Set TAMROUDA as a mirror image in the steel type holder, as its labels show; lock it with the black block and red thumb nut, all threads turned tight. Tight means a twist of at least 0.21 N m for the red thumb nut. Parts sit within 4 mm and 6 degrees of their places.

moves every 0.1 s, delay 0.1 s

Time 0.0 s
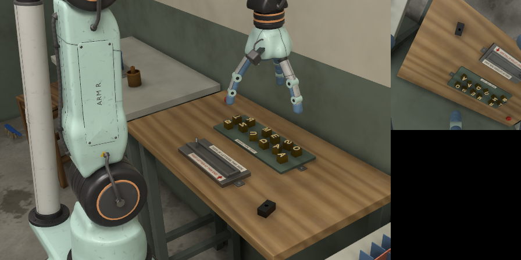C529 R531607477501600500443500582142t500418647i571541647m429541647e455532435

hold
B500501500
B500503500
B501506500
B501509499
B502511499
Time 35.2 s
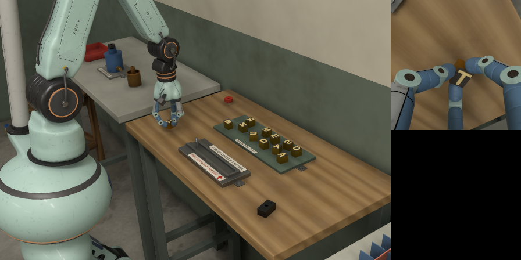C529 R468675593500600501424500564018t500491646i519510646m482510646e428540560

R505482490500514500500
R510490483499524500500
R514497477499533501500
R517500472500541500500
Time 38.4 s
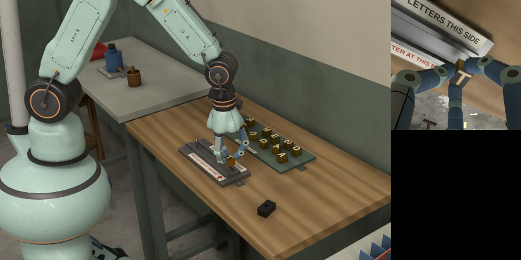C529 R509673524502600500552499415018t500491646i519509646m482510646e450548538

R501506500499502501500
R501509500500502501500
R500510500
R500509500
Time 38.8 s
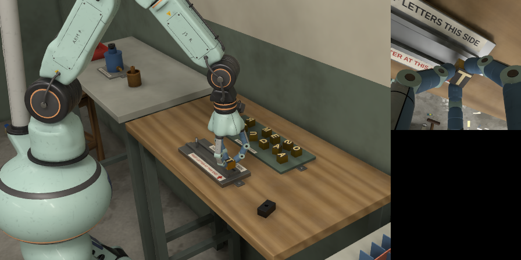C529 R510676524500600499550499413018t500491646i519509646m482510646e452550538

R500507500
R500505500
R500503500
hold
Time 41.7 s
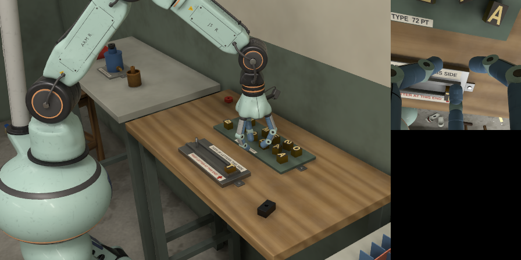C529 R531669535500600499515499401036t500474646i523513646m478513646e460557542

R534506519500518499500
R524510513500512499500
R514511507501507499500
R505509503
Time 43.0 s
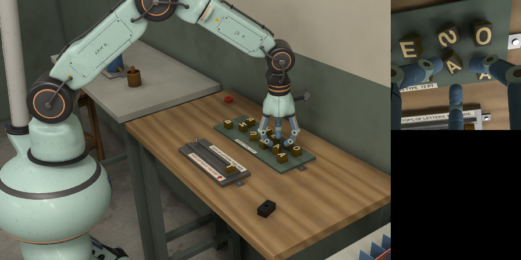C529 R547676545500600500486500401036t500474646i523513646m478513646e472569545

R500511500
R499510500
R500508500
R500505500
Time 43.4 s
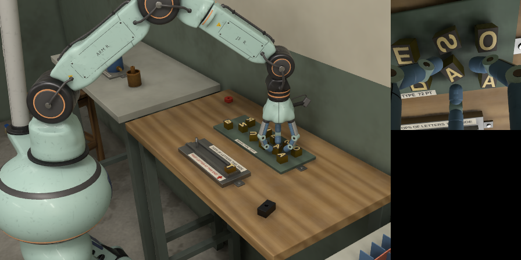C529 R547680545500600500486500401036t500474646i523513646m478513646e473571545

hold
hold
R500500500500501500500t500504500i497498500m504498500
hold
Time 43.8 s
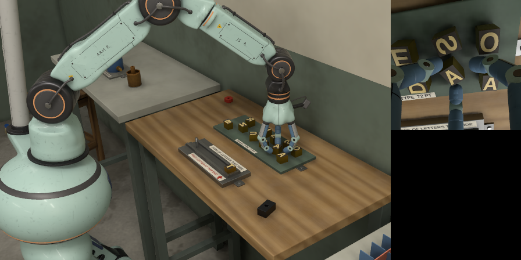C529 R547680545500600500485500401035t500475646i522513646m478513646e473572545

Rt500504500m504498500
Rt500504500i497498501m504497500
Rt500499500i497498501m499500500
Ri497498501m499500500
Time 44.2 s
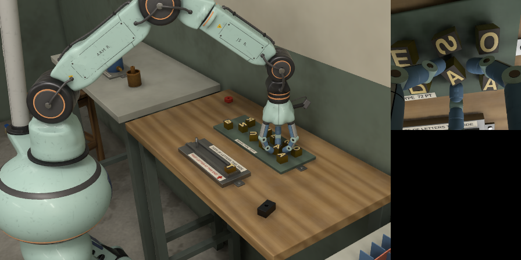C529 R547680545500600500485500401028t500478647i519511647m481512647e473572545

Ri495498500
Ri495497500
Ri495497500
Ri495497500
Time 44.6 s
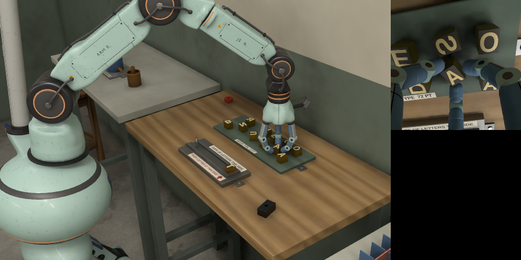C529 R547680545500600500485500401026t500476646i514508647m480512647e473572545

Ri495497500
Ri494497499
Rt500502500i497498498m503498499
Rt500504499i496498497m506497498
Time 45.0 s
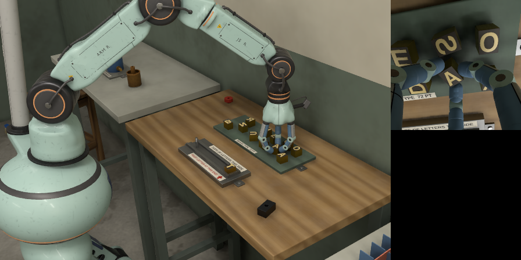C529 R547680545500600500485500401022t500476646i509505647m480512647e473572545

Rt500503499m505497498
Rt500504499i497498498m505497498
Ri496498498m505496498
Rt500504499
Rt500504498
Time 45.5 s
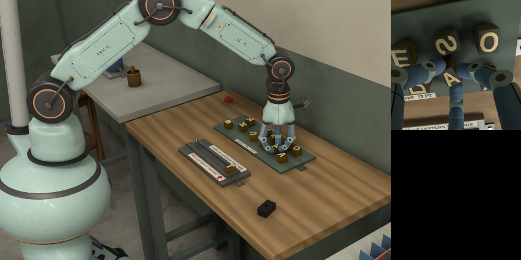C529 R547680545500600500485500401019t500478647i508505645m482511646e473572545

R500498500t500505498i496497498
R500494500m505495497
R500488500m506495497
R500480500
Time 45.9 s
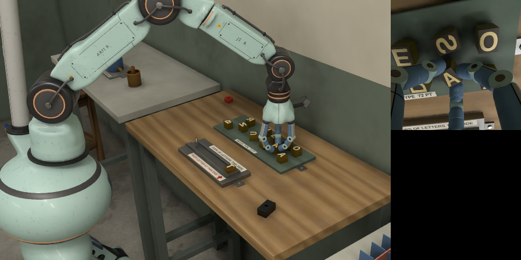C529 R547679545500600500485500401018t500478646i507504645m482511646e472570545

R498474500
R492476498500502501500t500506498i495497497m507495497
R484484495500505501500
R473491491501508501500
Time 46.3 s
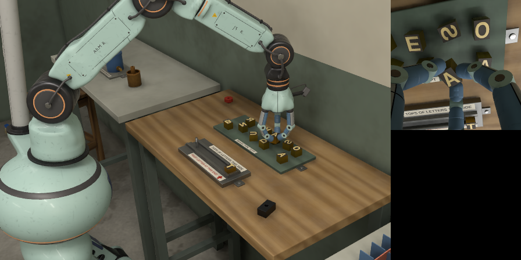C529 R544669545500600500483500402018t500478646i507504645m483511646e467564545

R463497488501510501500
R456499486501513501500
R452500486501514501500
R450500485500514501500
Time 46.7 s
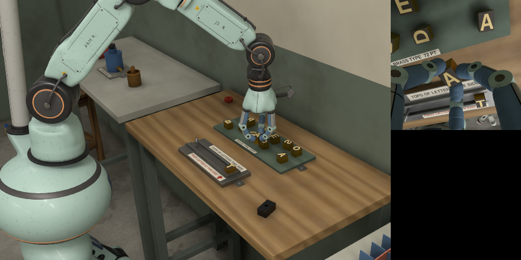C529 R528668539499600502466501406018t500478646i507504645m483511646e456553542

R453500486500514501500
R460501488501512502500
R469503491501509502500
R481507494500505501500
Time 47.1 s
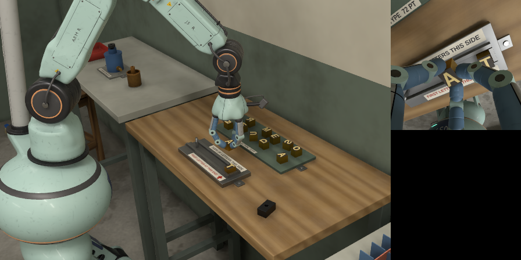C529 R509669533498600503449502414018t500478646i507504645m483511646e447546541

R490509497500503501500
R496509499m506494497
R500506499
R500503500
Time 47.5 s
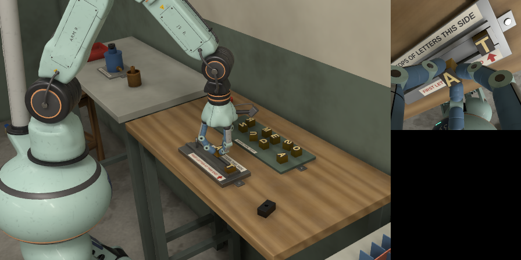C529 R505672532498600503446502416018t500478646i507504645m483511646e448547540

hold
hold
hold
R501501500
R501502499500499500500
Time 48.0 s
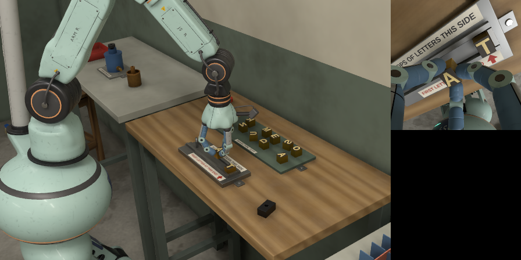C529 R505673532498600503446501416018t500478646i507504645m483511646e448547540

R500504499500498500500t500507497i496498498m506494497
R500507499
R500509500
R500510500
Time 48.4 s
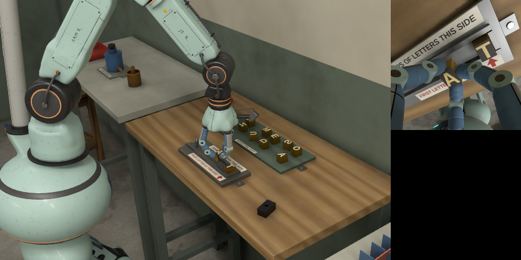C529 R505676531498600503447501415018t500478646i507504645m482511646e450549540

R500509500
R500508500
R500505500
R500503500
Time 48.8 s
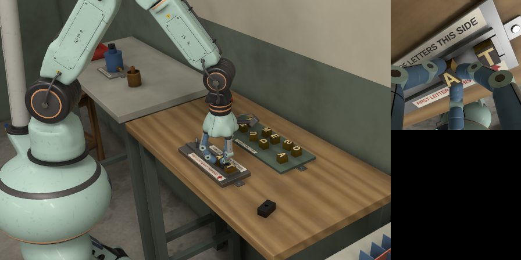C529 R505679531498600503447501415018t500478646i507505645m482511646e452550540

hold
hold
hold
Rt500503499i498498499m504497498
Rt500501500i499500500m501500500
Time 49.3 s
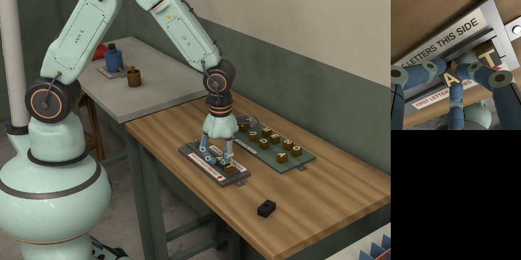C529 R505680531498600503447501415018t500478646i507505645m482511646e452550540

Rt500498500i502501500m498501500
Rt500496500i504502500m496502500
Rt500492500i513507500m493503500
Ri515508501
